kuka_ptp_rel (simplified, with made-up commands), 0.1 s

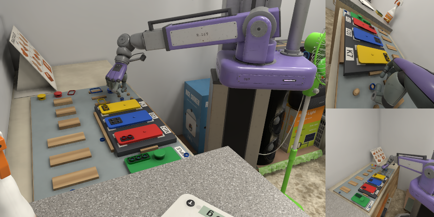R joints 104 79 74 38 -80 -96, 33 -544 46, 1 -1 -100, 97 -26 1, 5, tips 18 30 104, 18 65 105, 7 36 83, -8 30 76, -18 32 67. Torso joints 696. Base. Camera 1094 -257 526, -89 -8 -45, -9 100 0

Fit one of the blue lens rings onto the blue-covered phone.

PTP_REL {A1 0.07, A2 -0.54, A3 0.8, A4 0.06, A5 0.38, A6 -0.39}
GRIP(5.1)
SET_middle({middle_x 0.0, middle_y 0.8, middle_z 1.5})
